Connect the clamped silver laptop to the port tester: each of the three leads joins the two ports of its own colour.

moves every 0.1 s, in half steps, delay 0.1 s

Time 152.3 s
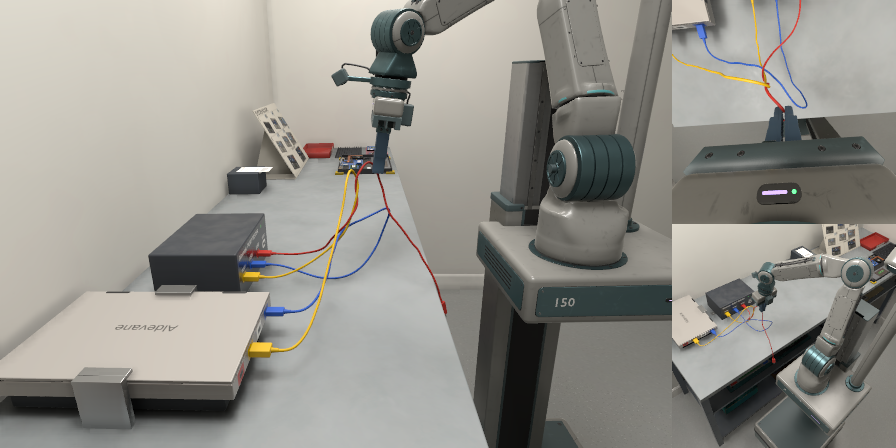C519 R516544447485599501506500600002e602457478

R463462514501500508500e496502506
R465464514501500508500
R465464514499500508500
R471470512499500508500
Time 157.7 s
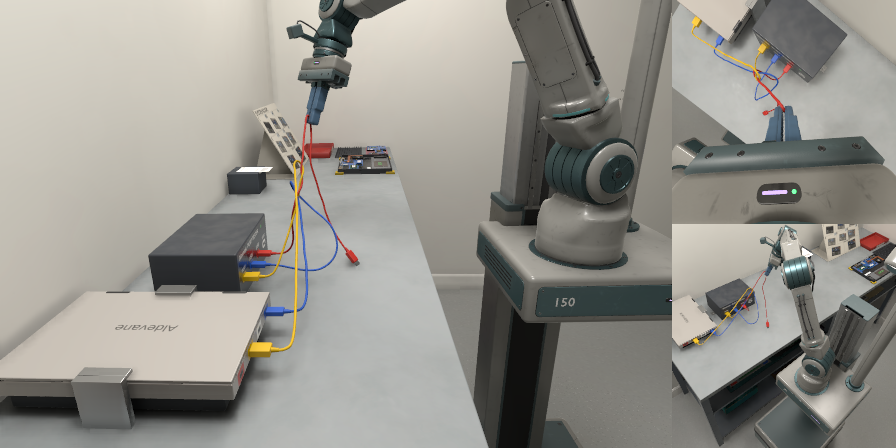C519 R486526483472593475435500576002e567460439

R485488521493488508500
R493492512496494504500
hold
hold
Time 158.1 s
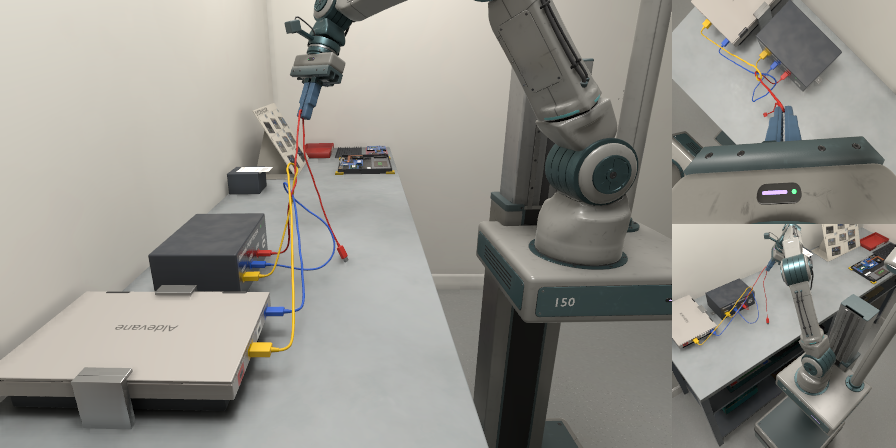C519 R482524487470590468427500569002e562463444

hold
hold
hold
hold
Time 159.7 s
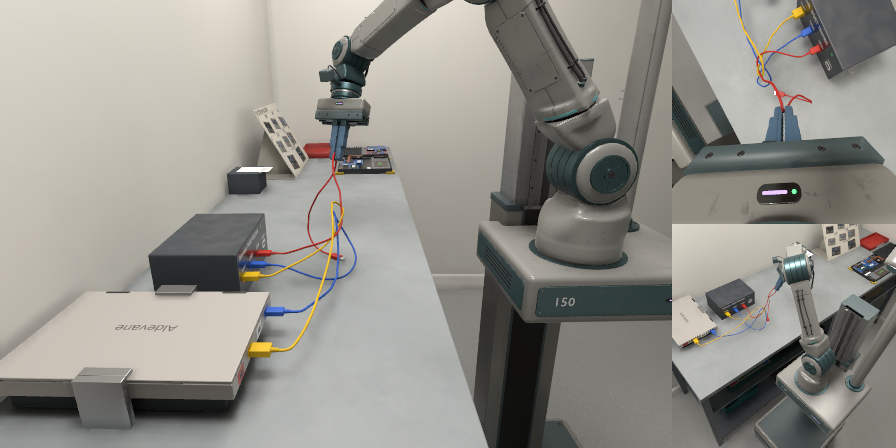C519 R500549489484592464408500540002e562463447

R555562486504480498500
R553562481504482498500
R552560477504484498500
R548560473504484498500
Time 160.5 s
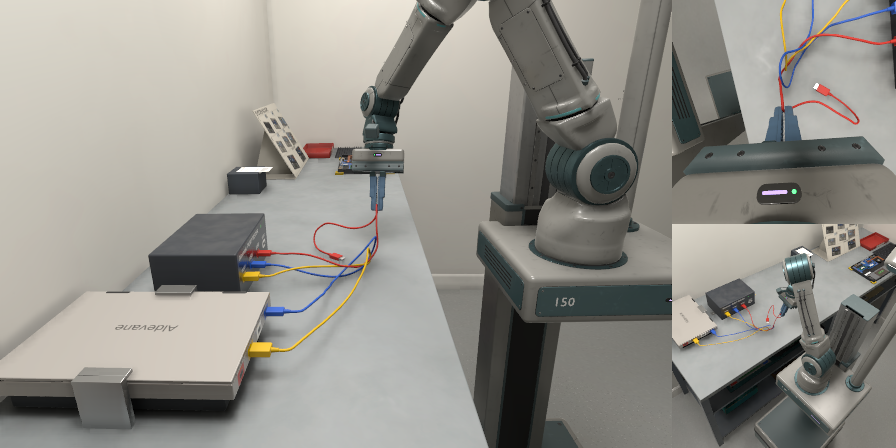C519 R521575480495594466401500516002e563462446

R524548465502492500500
R520548463502494500500
R518546463502494500500e483510487
R517546461502494500500
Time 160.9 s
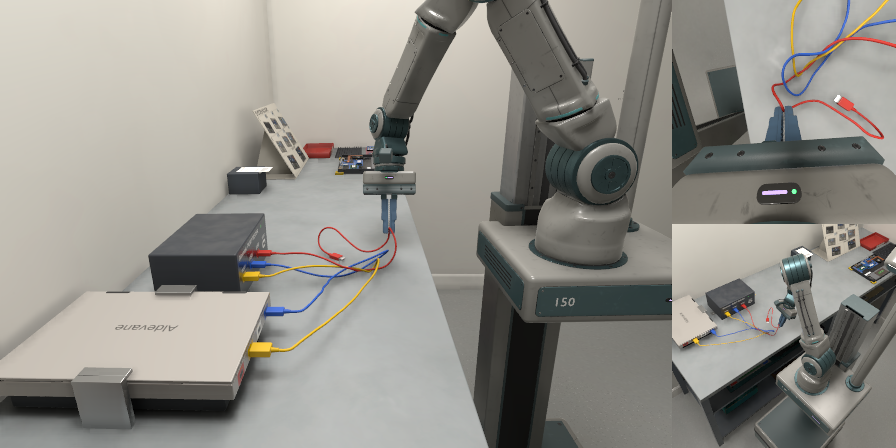C519 R526586472497595468401500510002e561463444

R516544463502496500500
R514536471502498500500
R511526479502498500500
R507514486
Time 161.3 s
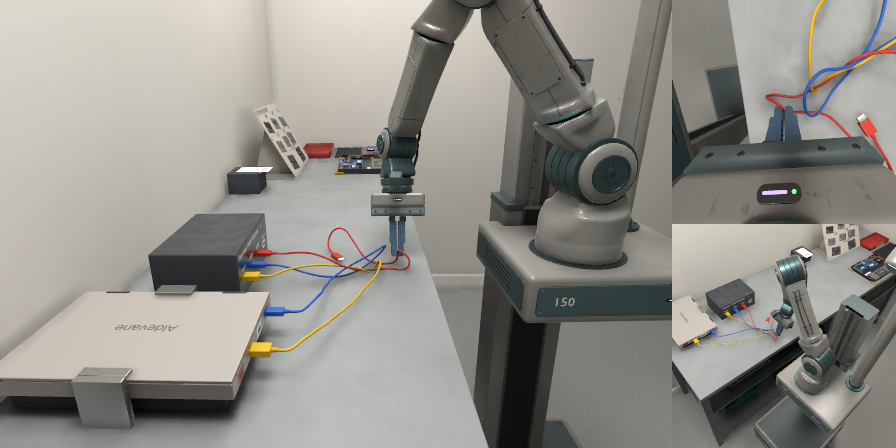C519 R530595465498595469400500507002e557466442

hold
hold
hold
R500500500500500500517
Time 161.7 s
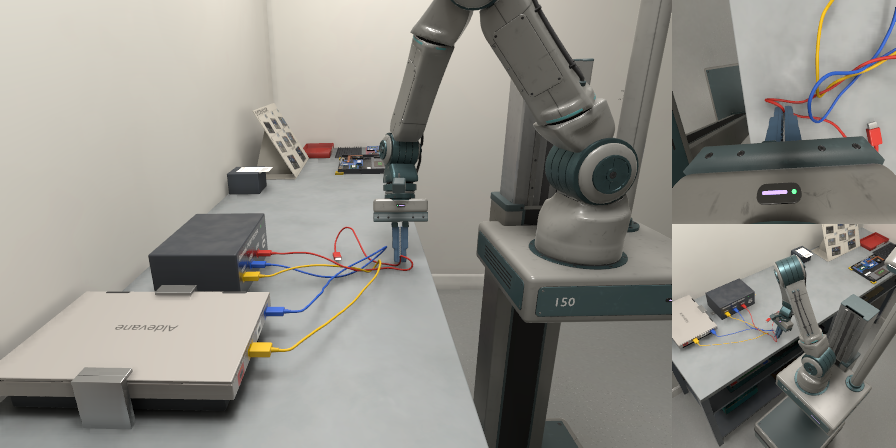C519 R531597463498595469400500506002e557466442

hold
hold
hold
hold
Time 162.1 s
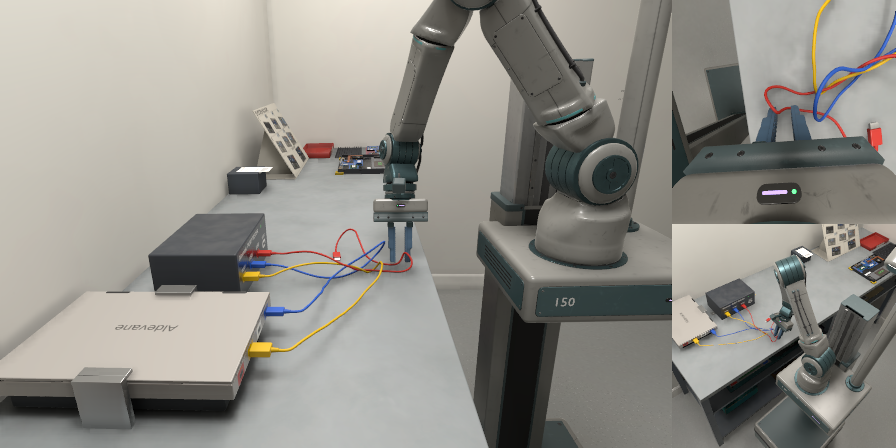C519 R531597463498595469400500506019e557466442

hold
hold
R500492502
R498480506500500500510
R495462514502498500500
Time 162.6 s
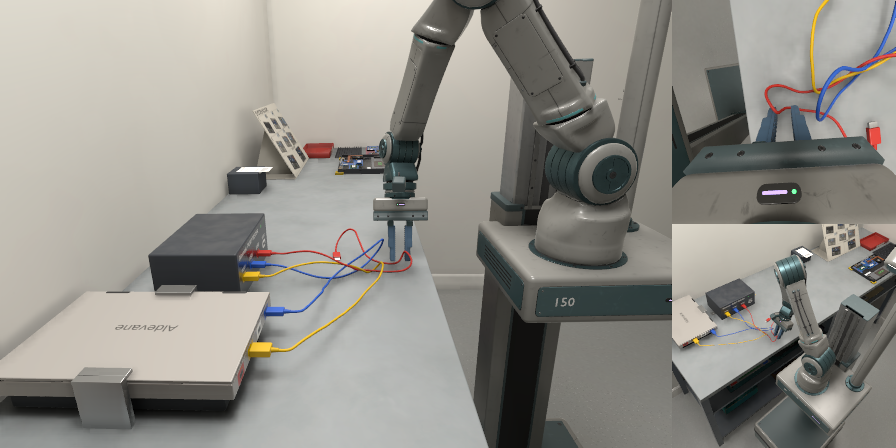C519 R531596463498595469400500506019e557466442

R489450519508496499500
R475448520520492499500
R461452521530488498500
R457460519532488498500
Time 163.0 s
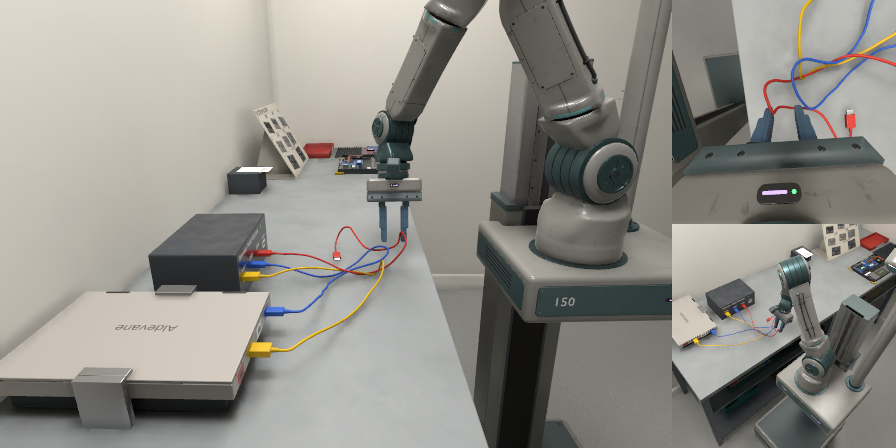C519 R527586467499598480400500502029e564461439

R461468518530488500500
R471478512522492501500
R484488507512496501500
R492496503506498500500
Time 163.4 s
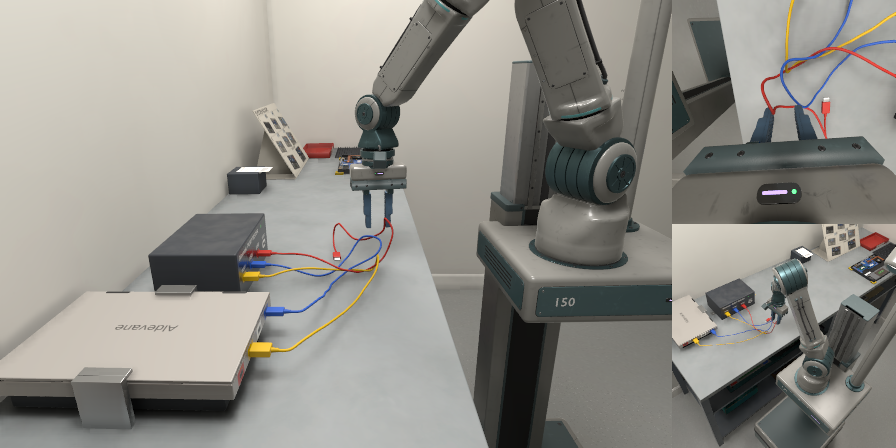C519 R519579470500600498400500494029e568460431

hold
R500500500
hold
hold
hold
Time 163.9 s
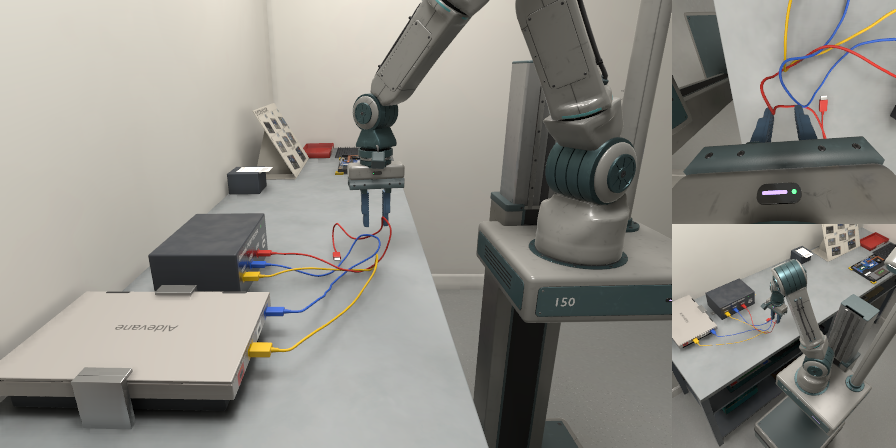C519 R518579471500600500400500494029e568460430

R508496501500500500540
R516490499500500500540
R520488497500500500531
R520488497
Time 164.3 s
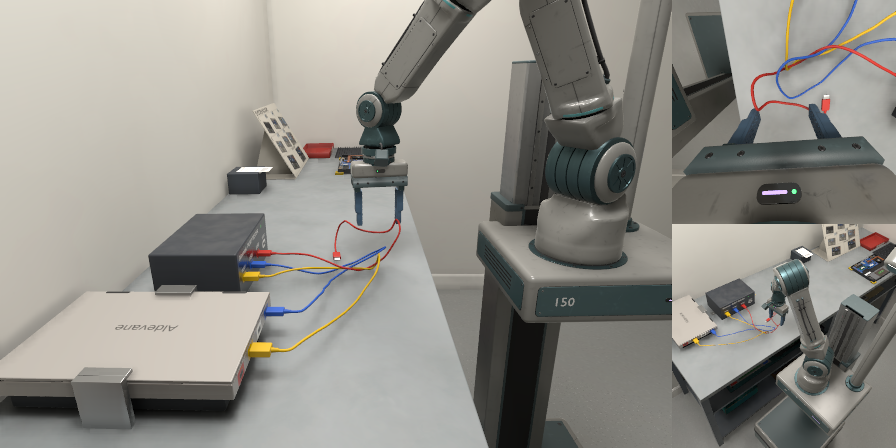C519 R521578471500600500400500494069e570459430

R518488499
R516490499e518492499
R510494499e510496497
R504498500e504498498
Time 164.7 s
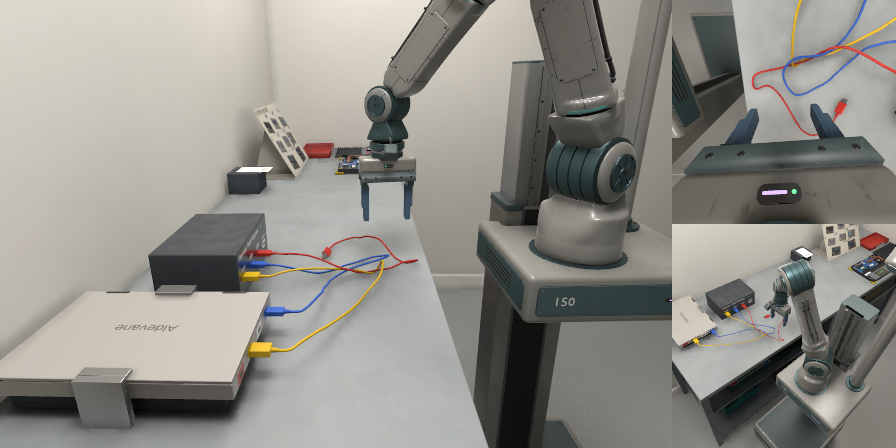C519 R524575470500600500400500494075e575457431

hold
hold
hold
hold
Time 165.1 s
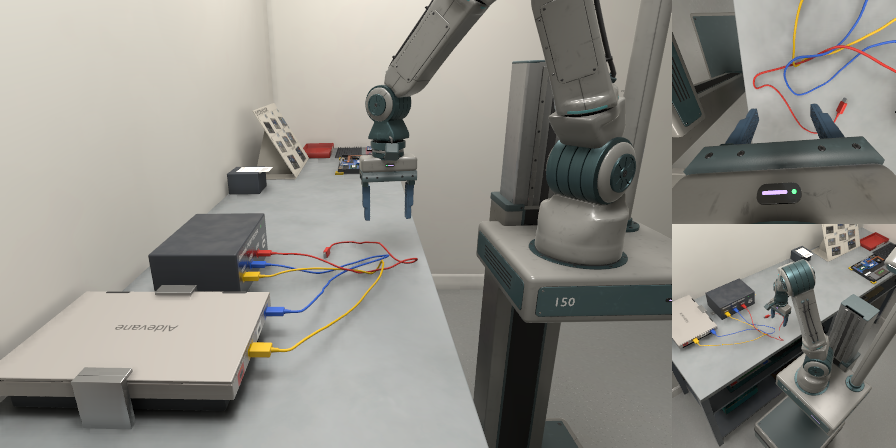C519 R525575471500600500400500494075e575457431

hold
R488500503500502500460
R471502508500508500460
R445506516500514500469
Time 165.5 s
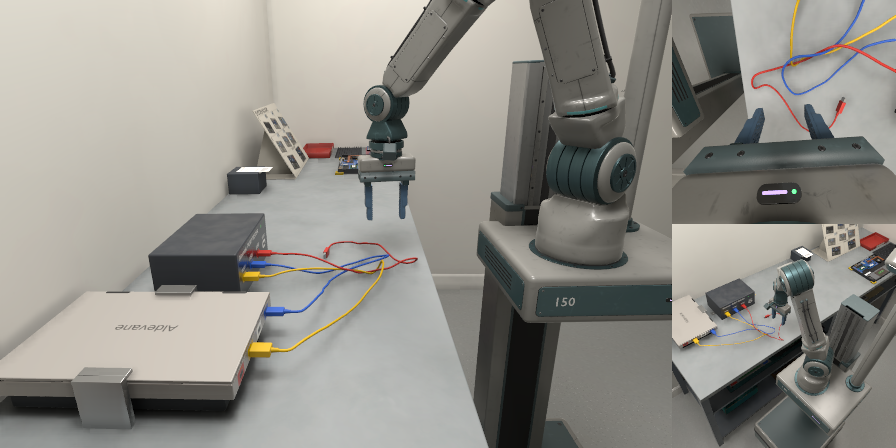C519 R522575471500600500400500497035e573458430

R422510525500520500500
R402512532500526500500
R394516535500528500500e406562496
R406524530500524502500e418562499
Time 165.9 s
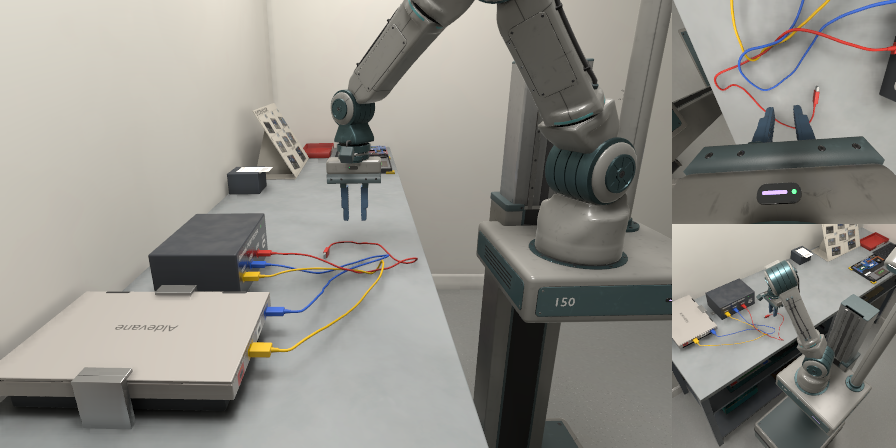C519 R505577477501600500401501512026e560465429

R430530522500520502500
R463528512
R486526505500504502500
R496516502
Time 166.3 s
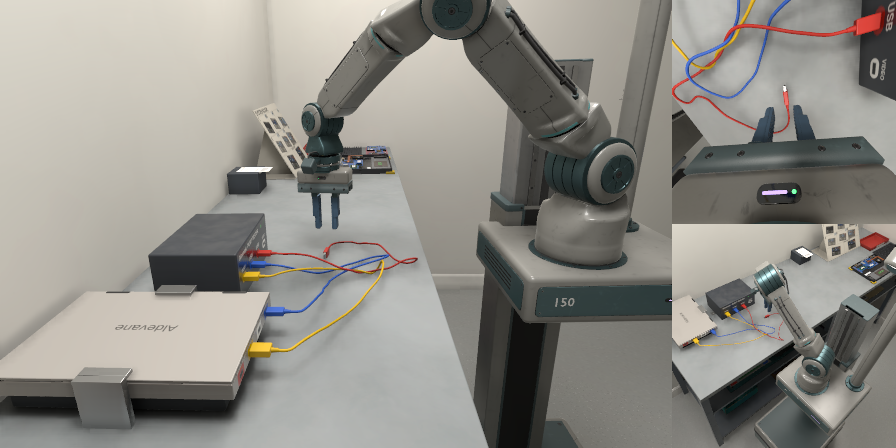C519 R492584481500600500403500523026e545476429

R500506500
R500502500
hold
hold
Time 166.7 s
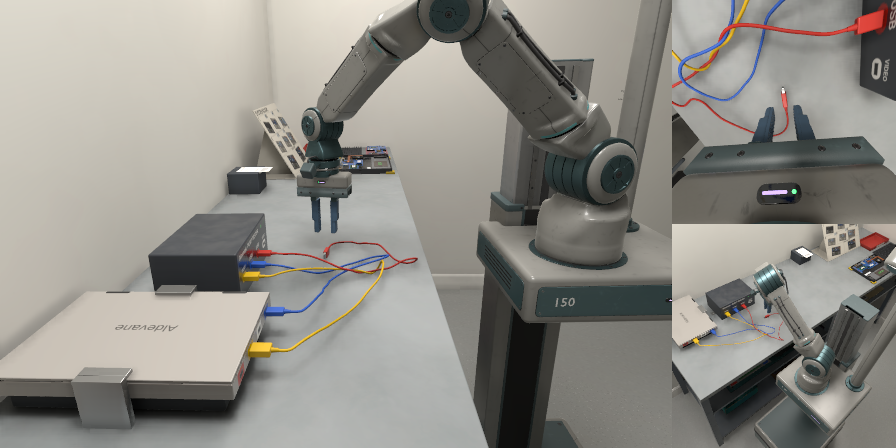C519 R492585481500600500403500524026e544477430

hold
R500508500500498500500
R500520500500496500500
R500536500500494500500
R500544500500494500500
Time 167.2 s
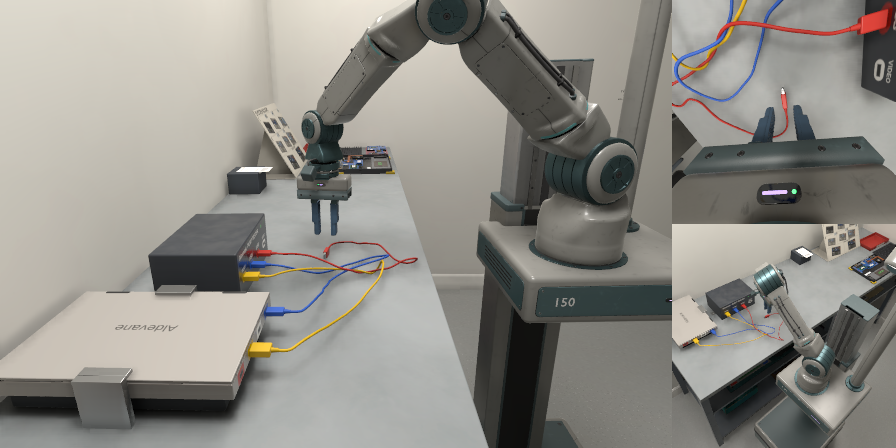C519 R492587481500600500403500522026e543478430

R500542500500496500500
R500534502500498500500
R500526500
R500520500
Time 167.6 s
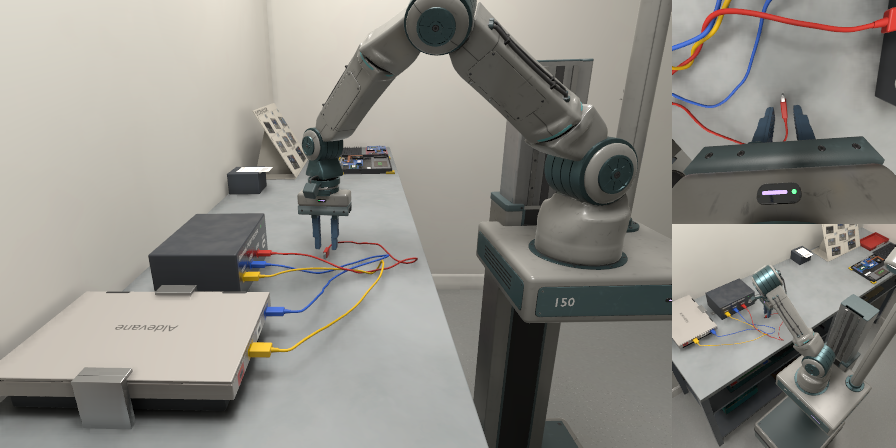C519 R492596481500600500402500519026e540482432

R500512500
hold
hold
R500500500500500500473
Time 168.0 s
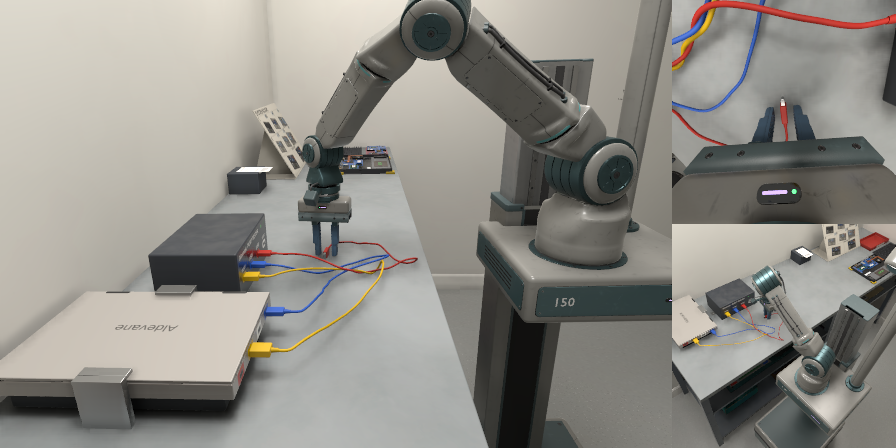C519 R492599481500600500402500519026e538484433

hold
hold
hold
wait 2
R500488500
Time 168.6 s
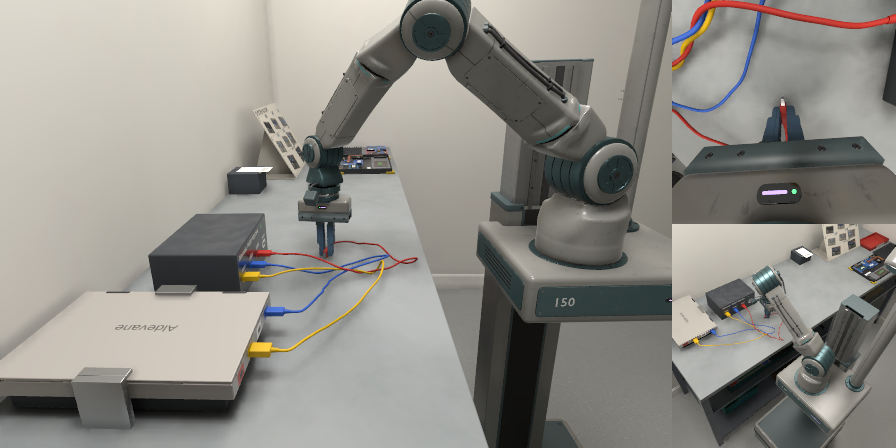C519 R492599481500600500402500519007e538484433

R500476504500504500500
R495476518500524500500e499502492
R490482533500544500500
R487492547500562498500
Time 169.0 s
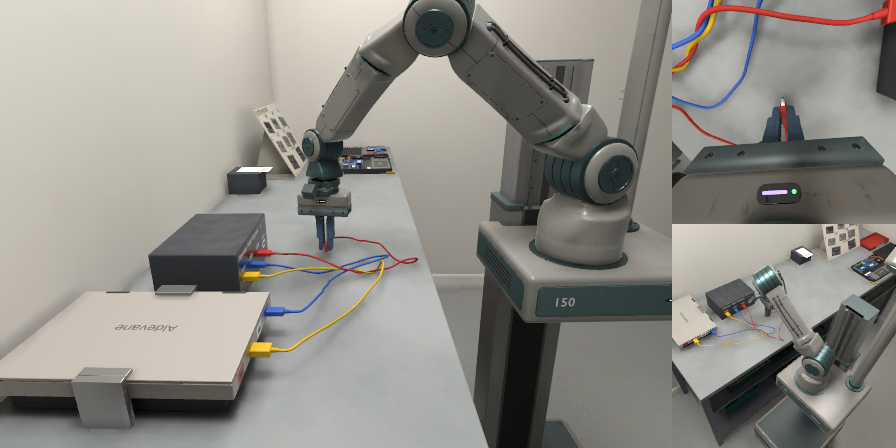C519 R491595483500600500404500526007e539483432

R486496557500576500500
R486498563500584500500
R488498563500586500500e469542514
R496498562500586500500e471542514
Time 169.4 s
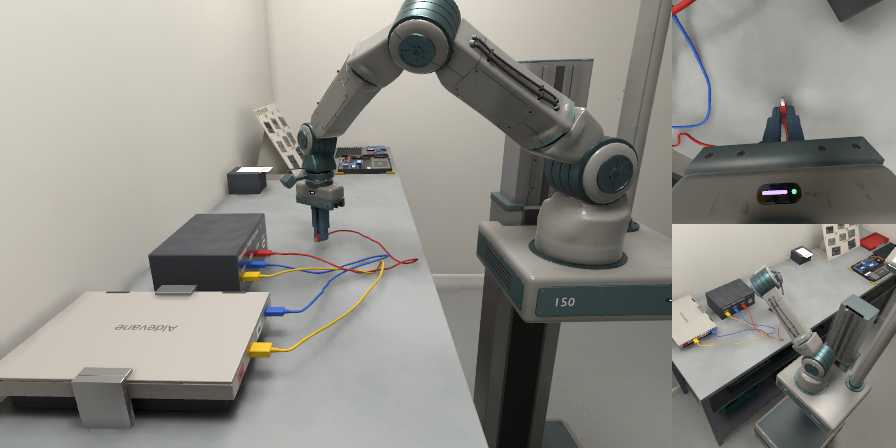C519 R488594494500600500431500572007e533489434

R504498560500586500500
R510500561500586500500
R512500559500586500500
R514500557500586500500e482532523
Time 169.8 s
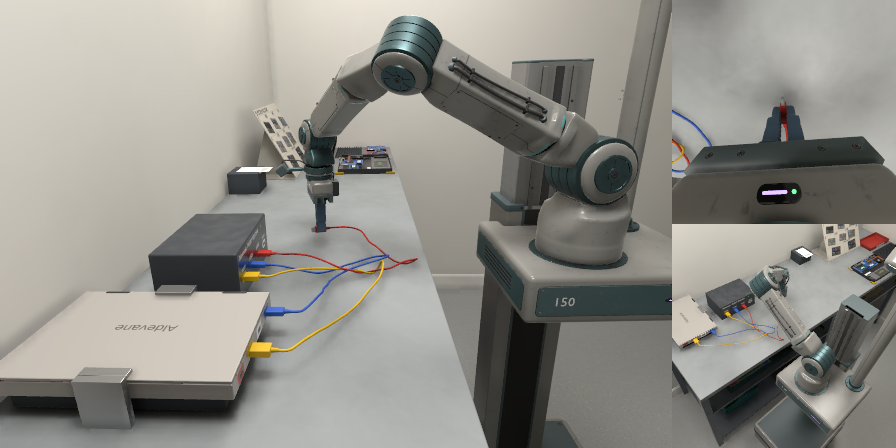C519 R489594509500600500497500600007e527499440

R518500557502588500500e482534523
R524500556500588500500e486528525
R531500552500586500500e490524527
R539500549500586500500e492520524
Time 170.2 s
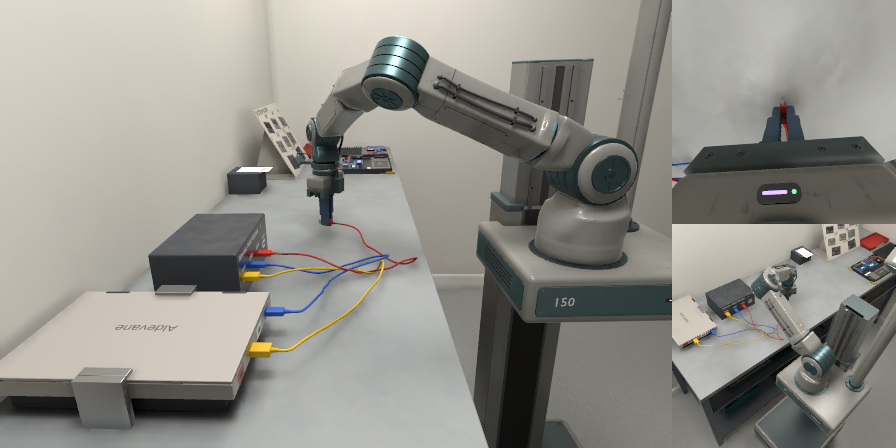C519 R492594520500600500553500585007e525504444

R545500545500586500500e495516522
R549498543500586500500e494514524
R547500541500580496500e495520522
R533500524505550478500e486540507
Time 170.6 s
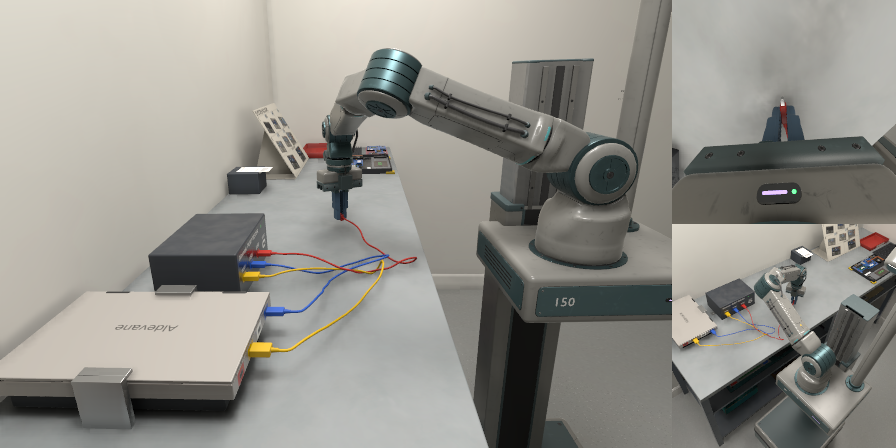C519 R502594530500600500593500535007e523508449

R518502503509516458500
R499502486512484443500
R489500479514462435500
R485498479520454433500
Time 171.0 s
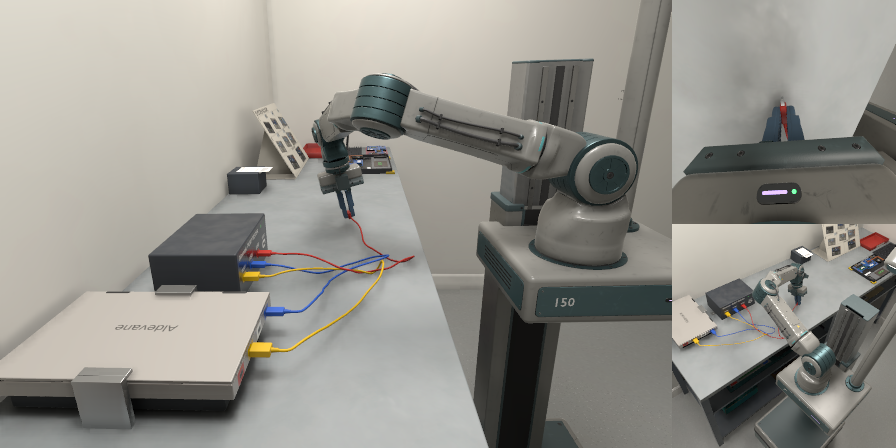C519 R506594532533594508592466521007e518523445

R483496481524456437500e482596443
R485498487523464449500e489584449
R489506491518474463500
R494514496511484479500
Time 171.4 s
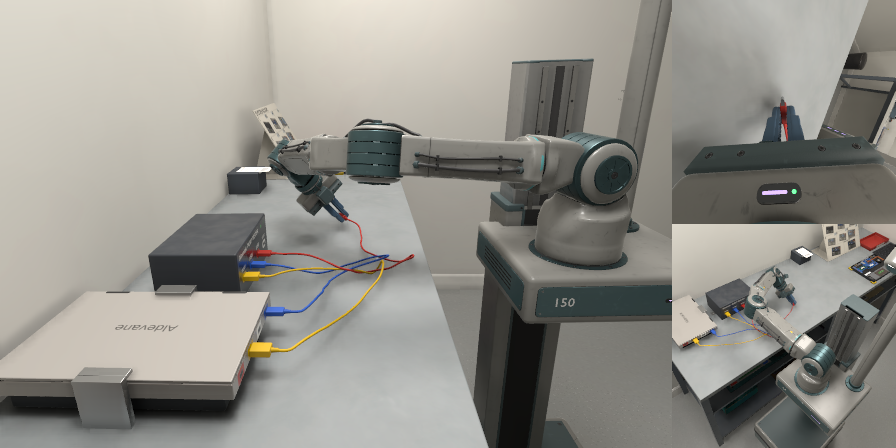C519 R502593528560572534563431535007e516537436

R498518498
R500512500500498498500
R500504500500500500500
hold
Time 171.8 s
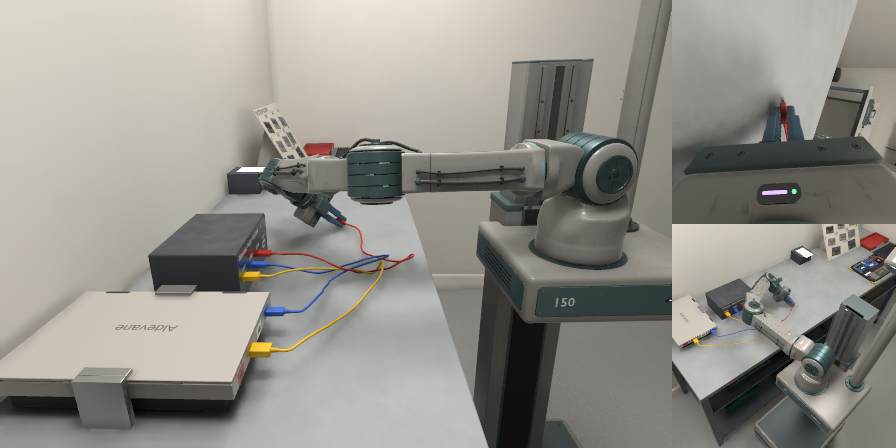C519 R502596528564564542553423535007e516543433

hold
R502500500500500500511
hold
hold
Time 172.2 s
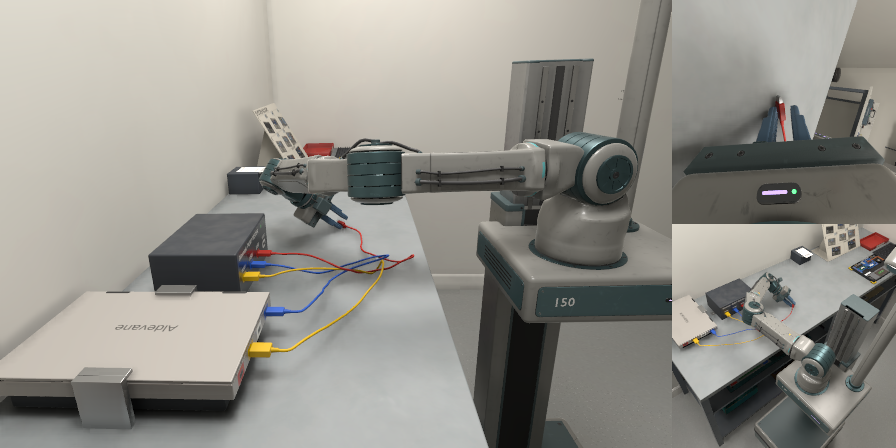C519 R502596528564564542554423535018e516543433

hold
hold
hold
R494494496
R489486491498500502511
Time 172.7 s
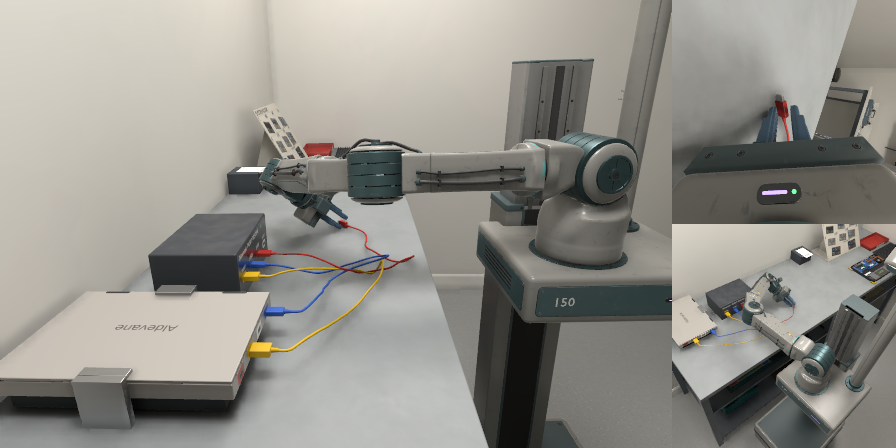C519 R502596527564564542553423535018e516543433

R485480491495500508500
R488478493491500515500
R498478498480500531500
R506482502469500546500e513400509
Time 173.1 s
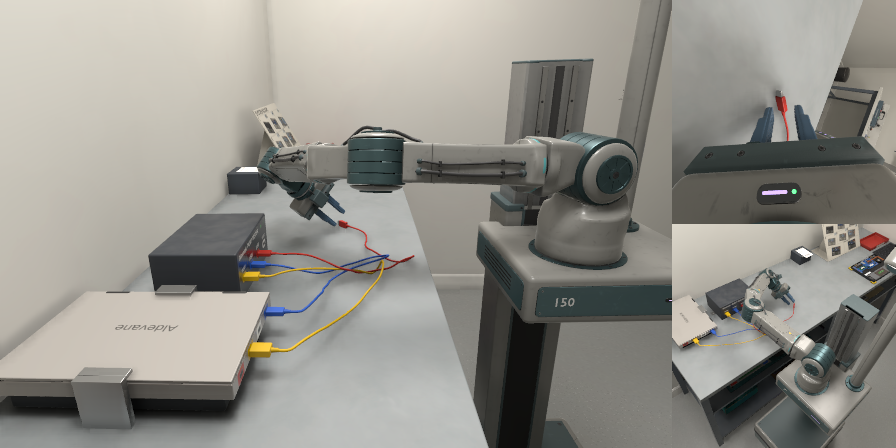C519 R499592526558571539560430539029e516538433

R512482507462500560500e522380527
R511480509460500564500e533372544
R510478507464500558500
R506478504471500546500
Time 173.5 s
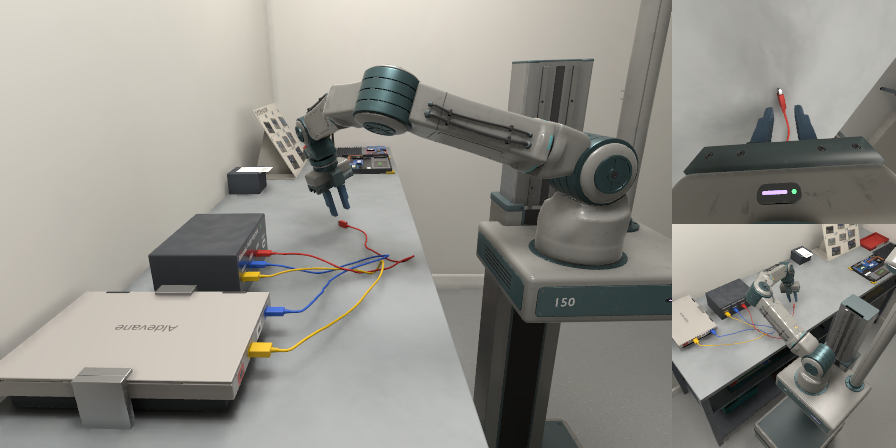C519 R501588527521597514581475553029e521514439

R502486502480500531500
R502492500487500519500
R502496500
hold
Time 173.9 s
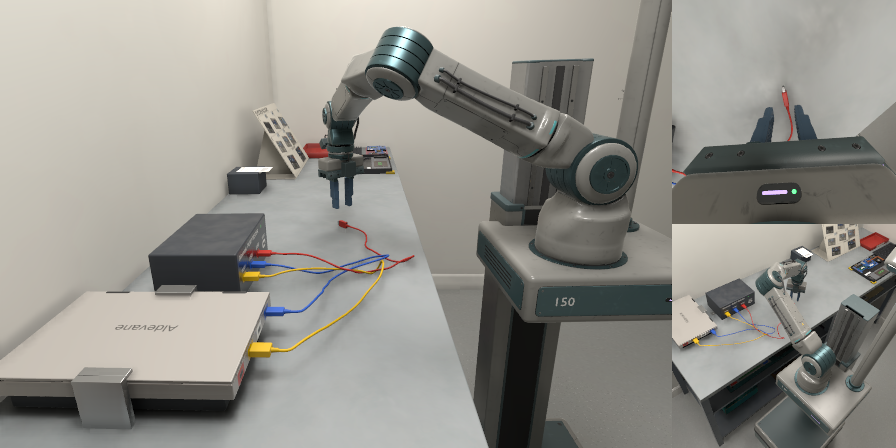C519 R502585528500600500583500555029e527499448

hold
R502504502496498506489
R504510504491496513500
R508516507482490525500
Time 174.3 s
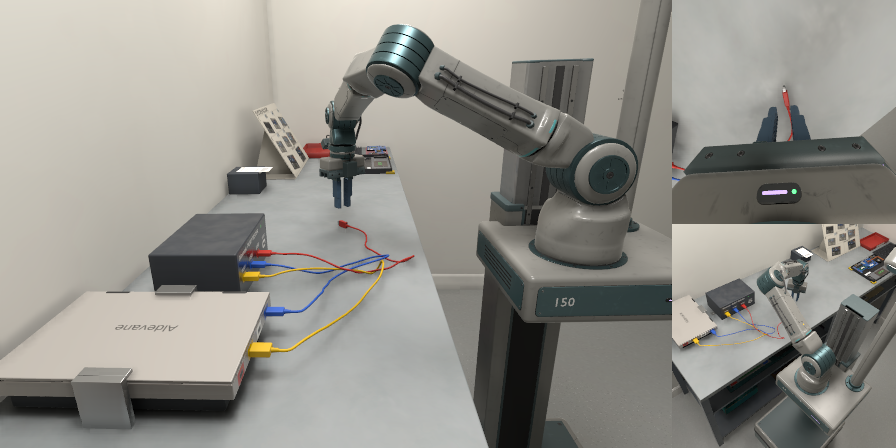C519 R502586528497600498583504556018e528498449

R508522507476486533500
R507524508478488531500
R506524506484490523500
R504524502491494513500e502512532
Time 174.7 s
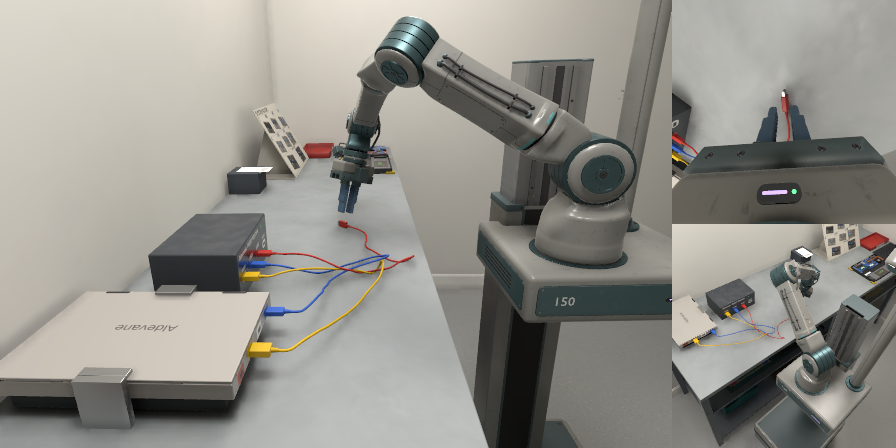C519 R504591530477596481574529560018e532495462

R502520500496498506500
R500512500
R500504500
hold
